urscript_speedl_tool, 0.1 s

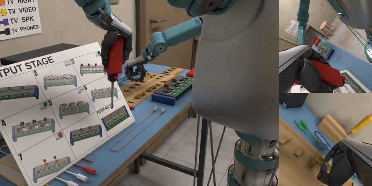R -26 427 1199, -4 100 3, -84 -5 54, 2, tips 18 34 106, 19 58 108, 6 44 63. L -66 206 763, -12 99 12, -69 0 -72, 35, tips 2 -13 123, 22 -61 125, 3 -66 126. Base. Camera 453, 0 37 93, 100 1 0

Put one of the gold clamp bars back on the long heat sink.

speedl(in_tool([-0.038, -0.053, -0.113, 0.00, 0.00, 0.00]), a=5) # right
rq_move(255) # right
set_thumb([0.000, 0.000, 0.000]) # right
set_index([0.000, 0.000, 0.000]) # right
set_middle([0.000, 0.000, 0.000]) # right
speedl(in_tool([0.000, 0.000, 0.000, 0.00, 0.00, 0.00]), a=5) # left
rq_move(202) # left
set_thumb([0.000, 0.000, 0.000]) # left
set_index([0.000, 0.000, 0.000]) # left
set_middle([0.000, 0.000, 0.000]) # left
set_base([0.000, 0.000, 0.00])
